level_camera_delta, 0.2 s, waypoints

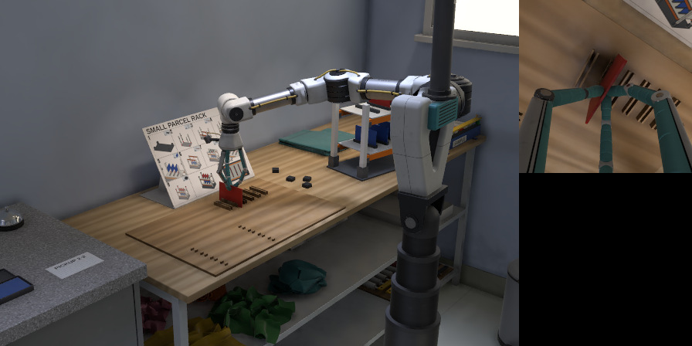R -101 872 2154, 0 100 0, 66 0 75, 1, tips 0 -9 198, 5 4 198, -3 3 199. Base. Camera 945, 0 36 93, 100 0 0

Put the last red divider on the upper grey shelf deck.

R500496500500500500501t500511496i489493495m513491494 B500500500
